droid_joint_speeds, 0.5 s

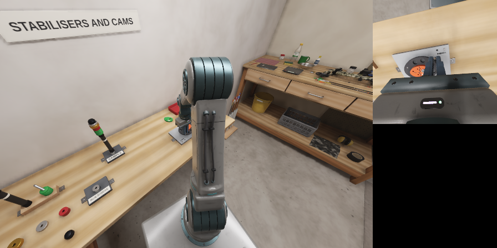R joints 26 19 5 116 -2 46 -26, 461 -158 81, -1 1 -100, -12 99 1, 7. Torso joints 447. Base. Camera -5 108 644, 63 -37 -68, -51 -86 0

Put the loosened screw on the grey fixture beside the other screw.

[-0.10, 0.07, -0.08, 0.12, 0.02, -0.20, 0.43, 1.00, 0.000, 0.000, 0.000, 0.000]
